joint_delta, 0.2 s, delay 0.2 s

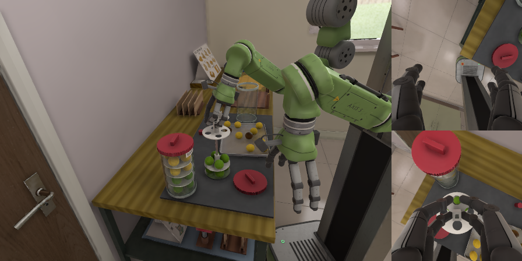R joints -12 -21 63 85 131 128 -129, 524 -118 253, 42 3 -91, 7 -100 0, 10, tips 18 -13 147, 18 13 147, -18 14 147, -18 -15 147. L joints 4 -44 94 68 105 165 -169, 403 222 245, 0 0 -100, 0 -100 0, 126, tips 18 74 147, 18 -74 147, -18 -74 147, -18 74 147. Torso joints 840. Base. Camera 646 591 632, -7 -87 -50, -99 13 -8

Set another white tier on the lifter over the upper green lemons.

R489506485493482488533501t500500500i500500500m500490496r500510497 B500500500
